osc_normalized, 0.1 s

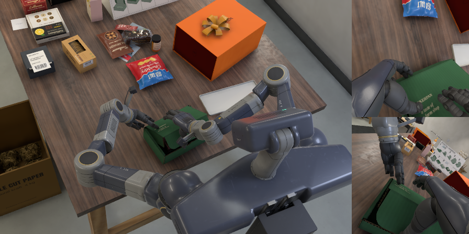R 453 37 129, 18 12 -98, 96 17 20, 96, tips 15 -23 117, 21 116 118, 4 116 119, -12 117 116, -28 114 95. L 537 94 93, -49 -73 -48, -74 6 67, 69, tips 15 -5 125, 23 -88 126, 6 -90 126, -10 -40 66, -21 -39 60. Base. Camera -299 502 1496, 49 -30 -82, -39 -91 10

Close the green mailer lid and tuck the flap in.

[0.035, 0.006, -0.039, 0.002, -0.031, 0.000, -1.00, 0.000, 0.000, 0.000, 0.000, 0.000, 0.000, 0.000, 0.000, 0.000, 0.000, 0.000, 0.000, 0.000, 0.000, 0.000, -0.004, 0.000, 0.001, 0.000, 0.000, 0.000, -0.42, 0.000, 0.000, 0.000, 0.000, 0.000, 0.000, 0.000, 0.000, 0.000, 0.000, 0.000, 0.000, 0.000, 0.000, 0.000, 0.000, 0.000, 0.000]
